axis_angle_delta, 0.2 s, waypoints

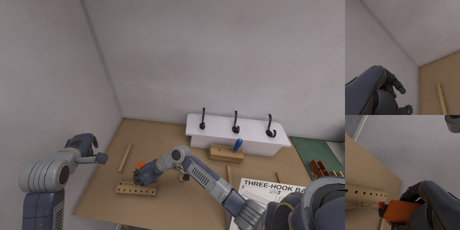R 414 57 1029, 51 39 -76, -64 77 -4, 36, tips 15 20 124, 22 71 125, 4 71 125, -13 69 122, -27 67 109. L 460 213 1216, 26 0 -97, -97 -1 -26, 13, tips 15 -27 124, 15 -67 126, 6 -43 74, -10 -41 66, -22 -39 60. Base. Camera 112 -16 1708, 69 -14 -71, -20 -98 0

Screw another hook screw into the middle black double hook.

right position: -0.2 0.0 -0.2; rotation: -0.16 0.94 0.29 0.3; gripper: 2.1; thumb: 0.4 3.9 -1.4; index: -0.2 -2.0 -0.6; middle: 0.1 -1.1 -0.3; ring: 0.1 -0.5 -0.2; little: 0.0 0.0 0.0
left position: 0.0 0.0 0.0; gripper: 1.4; thumb: 0.0 0.0 0.0; index: 0.0 0.0 0.0; middle: 0.0 0.0 0.0; ring: 0.0 0.0 0.0; little: 0.0 0.0 0.0
base: 0.0 0.0 0.0
